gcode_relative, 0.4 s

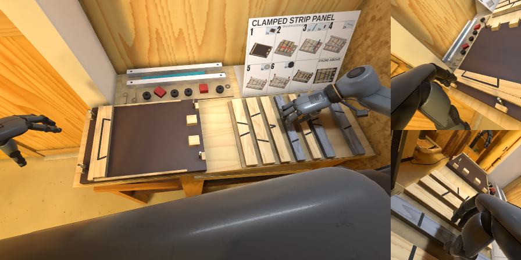R 377 -452 64, 0 6 -100, 12 99 6, 38, tips 17 19 123, 26 74 125, 6 74 124, -15 75 121. L 401 378 188, 1 0 -100, -78 62 -1, 96, tips 17 13 122, 29 -106 123, 6 -107 125, -18 -107 121. Base. Head -12 63. Camera 112 -13 676, 44 -9 -89, -21 -98 0

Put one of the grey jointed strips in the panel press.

T1 G91 G1 X-0.8 Y0.5 Z-13.2 A-0.1 B0.1 C0.7 S38.1
